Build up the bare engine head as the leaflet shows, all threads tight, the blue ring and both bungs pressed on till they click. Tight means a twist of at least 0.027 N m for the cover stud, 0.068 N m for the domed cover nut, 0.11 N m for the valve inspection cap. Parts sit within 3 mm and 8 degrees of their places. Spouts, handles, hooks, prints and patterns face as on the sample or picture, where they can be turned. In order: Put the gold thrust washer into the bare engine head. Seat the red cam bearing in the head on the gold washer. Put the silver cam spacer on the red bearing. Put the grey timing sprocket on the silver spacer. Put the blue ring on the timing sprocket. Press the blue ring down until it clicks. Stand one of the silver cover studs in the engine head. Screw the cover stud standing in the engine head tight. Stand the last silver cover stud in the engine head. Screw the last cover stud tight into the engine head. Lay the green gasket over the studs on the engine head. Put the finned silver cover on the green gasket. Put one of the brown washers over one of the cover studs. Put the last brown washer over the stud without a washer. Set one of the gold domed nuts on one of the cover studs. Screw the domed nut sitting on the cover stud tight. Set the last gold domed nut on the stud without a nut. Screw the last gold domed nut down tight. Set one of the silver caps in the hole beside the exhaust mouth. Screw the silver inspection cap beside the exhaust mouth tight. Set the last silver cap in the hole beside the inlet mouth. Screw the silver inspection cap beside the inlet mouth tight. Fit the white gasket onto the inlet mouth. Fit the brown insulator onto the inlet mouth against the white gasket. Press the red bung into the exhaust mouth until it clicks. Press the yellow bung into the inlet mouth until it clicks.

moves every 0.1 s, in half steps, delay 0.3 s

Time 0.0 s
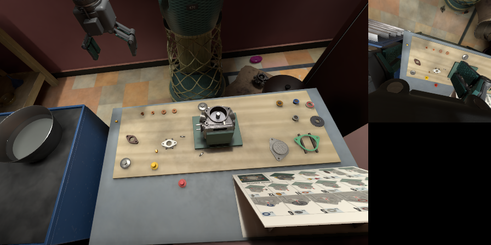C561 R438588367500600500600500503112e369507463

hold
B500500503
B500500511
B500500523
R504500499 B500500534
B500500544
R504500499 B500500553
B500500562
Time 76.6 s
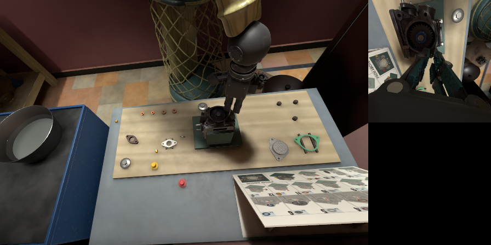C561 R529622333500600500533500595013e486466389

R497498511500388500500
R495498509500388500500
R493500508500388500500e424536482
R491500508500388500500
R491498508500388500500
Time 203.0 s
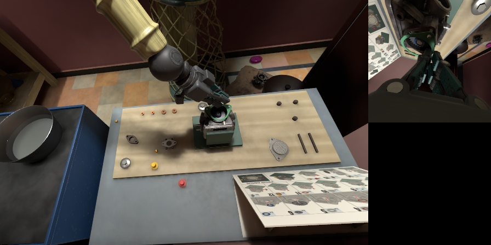C561 R519620337564577502496500600005e422485387

R496500501
R496498501500500500500
R497500503
R498500506
R499502504
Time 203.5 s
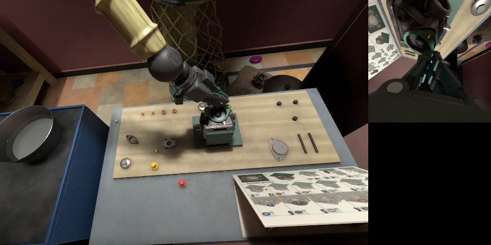C561 R518620337564577503496500600005e421485387

R499504502
R500506500
R500506500
R500504500
hold
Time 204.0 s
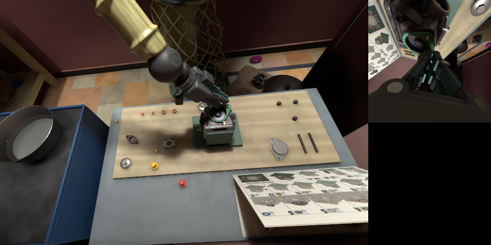C561 R518621338564577503496500600005e421486387

hold
R499498502500500500508
hold
hold
hold
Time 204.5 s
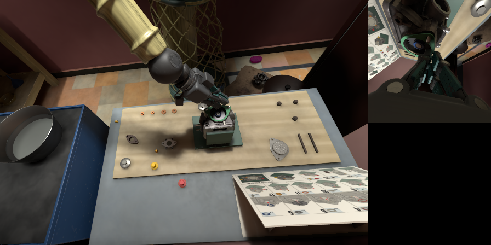C561 R518622338564577503496500600005e421486387

R502498501
R502492501
R501486502
R501488502
hold
hold
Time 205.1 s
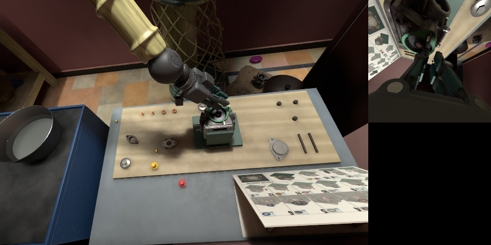C561 R518621337564577503496500600014e421486387

hold
hold
R515492498498492506540
R533486493497484510540
R566486488493472517540e594472478
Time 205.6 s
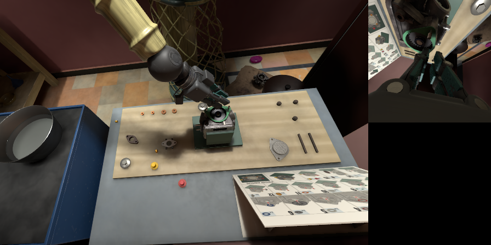C561 R518620337564577503496500600014e421485387

R592488486489458522540
R605492483489450522518
R607502484488448519500
R602512478484444518500
R596522470483442516500e642524478
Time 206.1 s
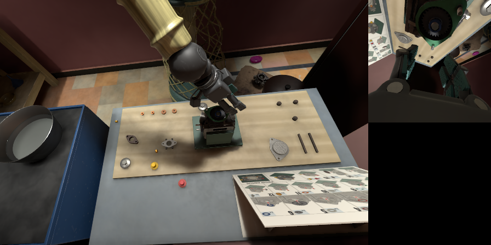C561 R531617334553584511474503597068e442479383

R588534464481444513500
R578542461480444511500
R564548459478444510500
R552554457476444510500
R539562453474444509500
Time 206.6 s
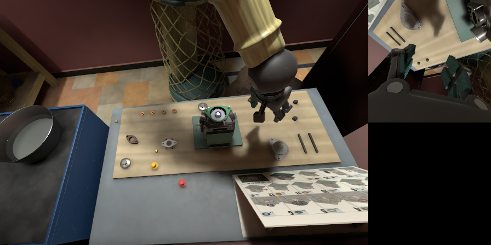C561 R558622327529593521428506570070e481483376

R527568452474446511500
R518568455476448512500
R515566463478452512500
R510552474483464509500
R507534483488476505500
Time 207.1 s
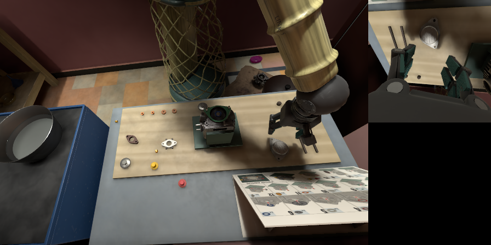C561 R571638315509599512402506521070e505499372

R501514490
R496502499496498501500
hold
hold
R502506501
